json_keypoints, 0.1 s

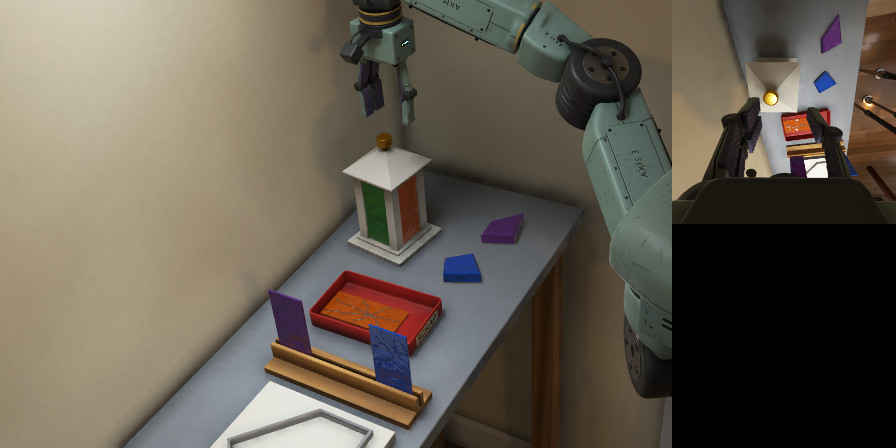R 812 -112 271, 0 0 -100, -99 -12 0, 60. Base. Camera -152 734 988, 65 -48 -59, -66 -74 -12
{"arm": {"points": [811.2, -112.3, 391.1, 851.2, -107.7, 271.2, 772.0, -117.0, 270.9]}, "base": [0.0, 0.0, 0.000]}

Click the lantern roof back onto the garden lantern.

{"arm": {"points": [796.1, -111.8, 406.1, 835.7, -107.1, 286.1, 756.5, -116.3, 286.1]}}
